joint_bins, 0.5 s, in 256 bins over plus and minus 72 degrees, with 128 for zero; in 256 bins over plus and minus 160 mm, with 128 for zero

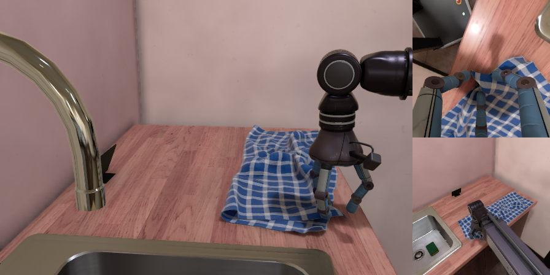R joints 59 8 8 0 -93 -8, 280 -379 26, -3 4 -100, 63 -78 -5, 44, tips 0 -30 147, 26 15 146, -26 15 147. Torso joints 702. Camera 896 -37 369, -63 -71 -30, -75 66 -1

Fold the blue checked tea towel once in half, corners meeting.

128 128 128 128 128 128 62 128 132 128 125 126 128 132 126 128 127
